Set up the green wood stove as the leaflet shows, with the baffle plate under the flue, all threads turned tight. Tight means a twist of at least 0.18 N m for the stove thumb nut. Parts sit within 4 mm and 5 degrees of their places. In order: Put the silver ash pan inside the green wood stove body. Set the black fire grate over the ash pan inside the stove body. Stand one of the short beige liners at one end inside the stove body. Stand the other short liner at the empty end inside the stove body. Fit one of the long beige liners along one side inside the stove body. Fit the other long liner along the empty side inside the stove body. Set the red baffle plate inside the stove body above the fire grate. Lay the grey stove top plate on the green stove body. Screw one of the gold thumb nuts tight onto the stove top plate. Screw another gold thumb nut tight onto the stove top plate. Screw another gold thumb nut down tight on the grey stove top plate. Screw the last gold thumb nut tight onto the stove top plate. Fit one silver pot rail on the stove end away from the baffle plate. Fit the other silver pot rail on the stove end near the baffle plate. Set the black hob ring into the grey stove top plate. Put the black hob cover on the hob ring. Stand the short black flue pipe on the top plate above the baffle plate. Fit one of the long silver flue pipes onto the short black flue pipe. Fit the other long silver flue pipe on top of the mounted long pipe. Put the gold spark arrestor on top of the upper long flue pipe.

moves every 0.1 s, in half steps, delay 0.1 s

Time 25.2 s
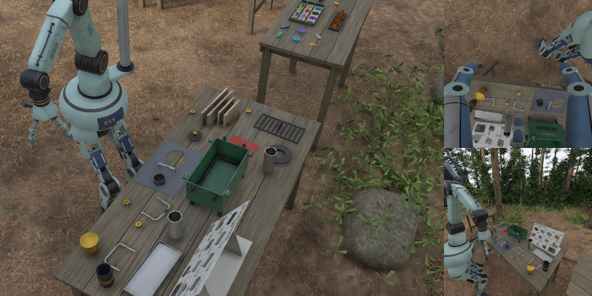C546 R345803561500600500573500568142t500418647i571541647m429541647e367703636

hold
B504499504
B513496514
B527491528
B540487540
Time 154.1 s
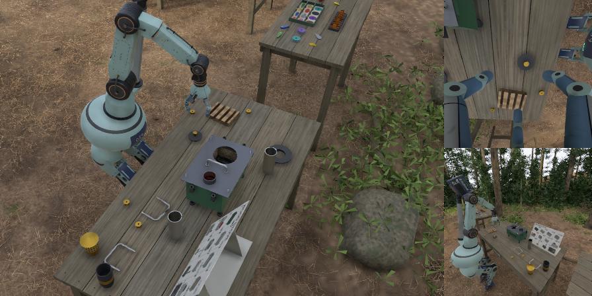C546 R490839649502600504435498576094t500445647i548527647m452527646e416730656

R475522620498458500500
R475528620498458502500
R476536618500458502500
R479550610500458502500
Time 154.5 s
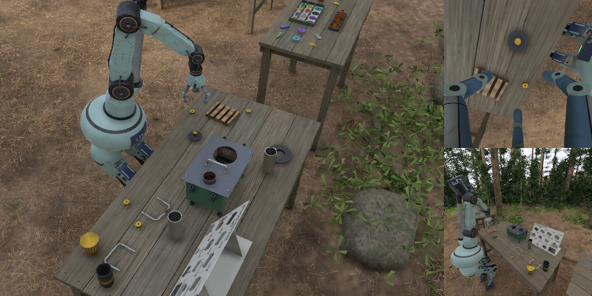C546 R484844675501600501414500552094t500445647i548527647m452527646e415730657

R478564602500458502500
R483580588500466500500
R486598567500482500500
R490598543
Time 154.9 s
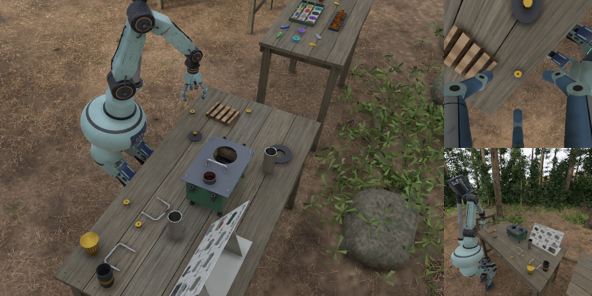C546 R479859695500600499404500526094t500445647i548527647m452527646e426732663

R497578520
R499550504
R500528500
R502514500
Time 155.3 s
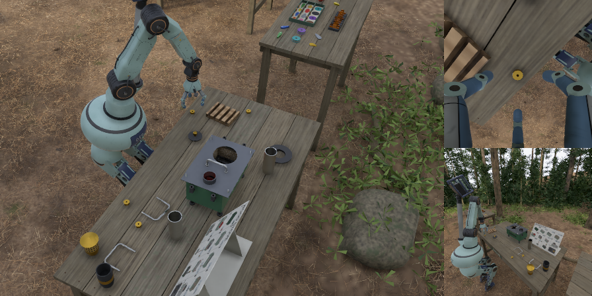C546 R478874699500600499403500526094t500445647i548527647m452527646e439739671

hold
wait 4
R500500498
hold
hold
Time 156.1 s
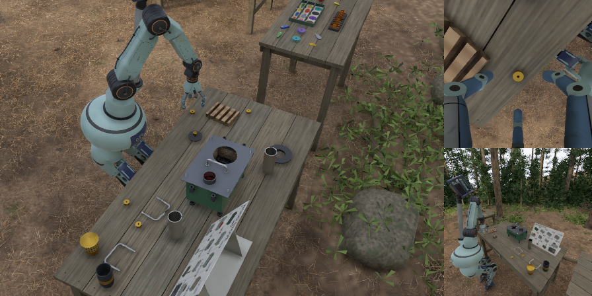C546 R479875699500600500403500526094t500445647i548527647m452527646e441739671

hold
R500504500t500511500i490495500m511494500
R502510500
R502514500t500510500i490495500m511494500
R500514500t500511500i490494500m511494500
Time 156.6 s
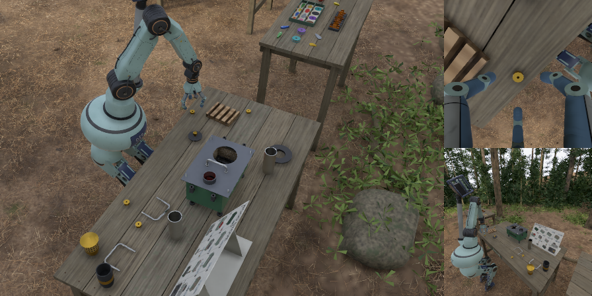C546 R479877699500600500403500526076t500454647i540523647m460523647e442740672

R500514500t500512500i490493500m510494500
R500514500t500512500i490494500m509495500
R502516500t500508498i489494497m510494497
R500516500502500500500t500504500i496498500m503498500
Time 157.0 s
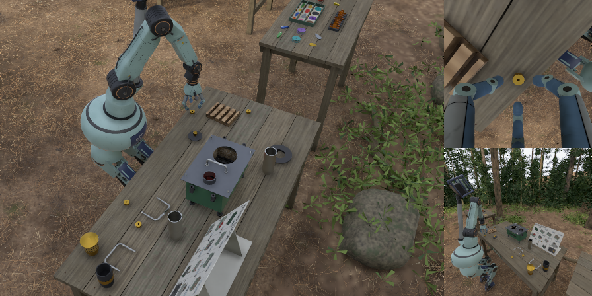C546 R479879699500600500403500526054t500465647i531517647m470517647e444741673

R500514500t500510497i487493495m512493496
R500514498t500499501i501500501m499501501
R500516500t500498501i502501501
R500516500
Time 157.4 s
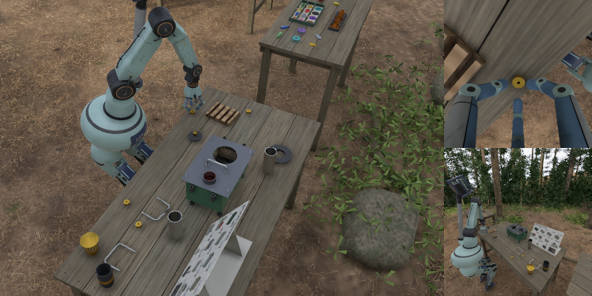C546 R479883699500600500403500526036t500472646i522513645m478513645e448744674

R500514500m497502501
R500514500i502501500
R500516500
R500516500
